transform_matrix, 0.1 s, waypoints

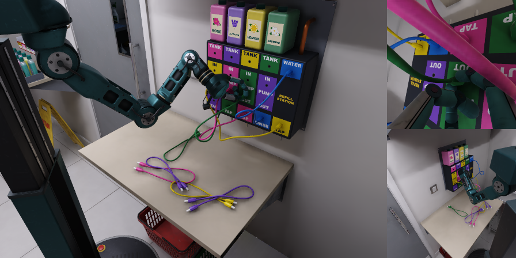R 667 73 1225, 87 -2 -49, 20 93 30, 23, tips 0 30 106, 14 8 149, -11 6 148. Base. Camera 339 -815 1713, 12 82 -56, 99 -16 -2
matrix: -0.453 0.197 0.870 0.667 0.361 0.932 -0.023 0.073 -0.815 0.303 -0.493 1.225; gripper: 0.023; thumb: 0.000 0.030 0.106; index: 0.014 0.008 0.149; middle: -0.011 0.006 0.148
base: 0.000 0.000 0.000

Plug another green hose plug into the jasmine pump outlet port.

matrix: -0.455 0.191 0.870 0.673 0.365 0.931 -0.014 0.083 -0.812 0.311 -0.493 1.222; gripper: 0.008; thumb: 0.000 0.029 0.105; index: -0.008 -0.005 0.135; middle: 0.009 -0.006 0.134
base: 0.000 0.000 0.001
